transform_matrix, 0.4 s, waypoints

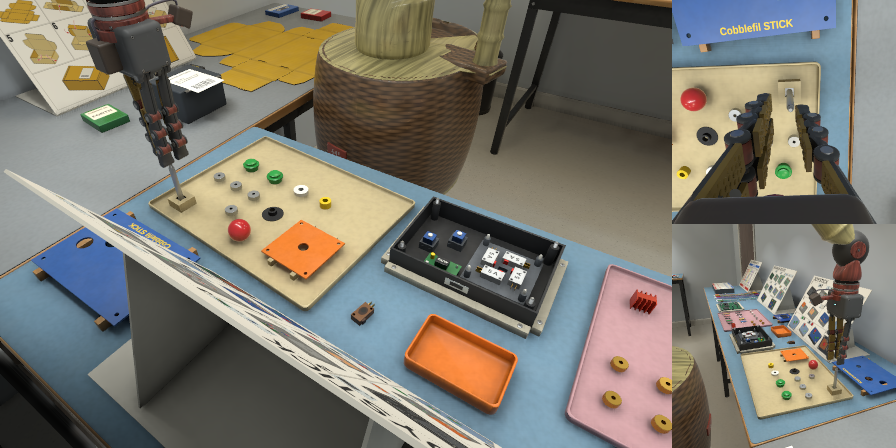R 571 14 123, 0 1 -100, 14 -99 -1, 23. Camera 764 599 457, -51 -55 -66, -72 69 -1
matrix: 0.990 0.138 -0.005 0.571 0.138 -0.990 0.011 0.014 -0.003 -0.012 -1.000 0.123; gripper: 0.023

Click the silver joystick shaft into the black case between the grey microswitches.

matrix: 0.990 0.139 0.001 0.575 0.139 -0.990 0.002 0.008 0.002 -0.002 -1.000 0.114
